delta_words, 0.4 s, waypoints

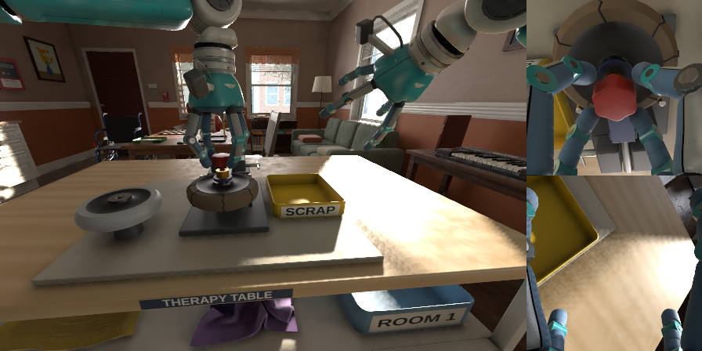R 180 19 404, -32 60 73, 92 0 40, 126, tips 0 -73 123, 72 0 123, 0 72 123, -72 0 123. L -70 89 325, 0 100 -2, -73 -1 -68, 40, tips 0 27 123, 27 0 123, 0 -27 123, -27 0 123. Camera 233, 0 35 94, 100 0 0

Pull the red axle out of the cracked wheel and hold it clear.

R right 0 L down 2 away 1 ccw 12 close 14t500491500i492500500m500507500r507500500
